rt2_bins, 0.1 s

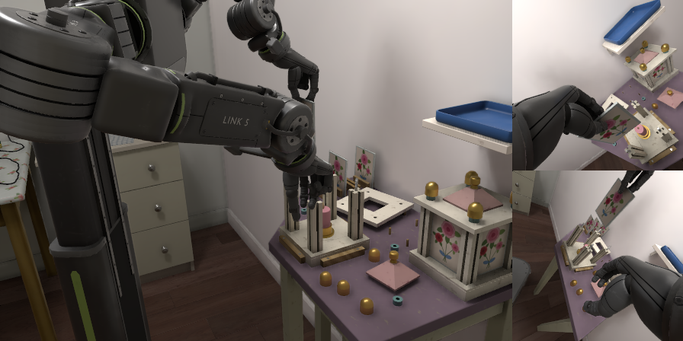R 366 -220 220, 0 0 -100, 43 90 0, 33, tips 13 16 105, 20 62 105, 5 62 105, -8 34 56, -17 33 50. L 380 21 334, 1 1 -100, -89 -46 -1, 0, tips 13 -31 105, 20 -44 105, 5 -44 105, -8 -35 51, -18 -34 46. Base. Camera 352 -877 555, -8 92 -37, 100 6 -6

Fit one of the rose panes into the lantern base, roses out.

0 128 128 128 128 128 128 152 128 128 128 128 128 128 128 128 128 128 128 128 128 128 128 128 127 118 128 128 128 255 128 128 128 128 128 128 128 128 128 128 128 128 128 128 128 128 128 128
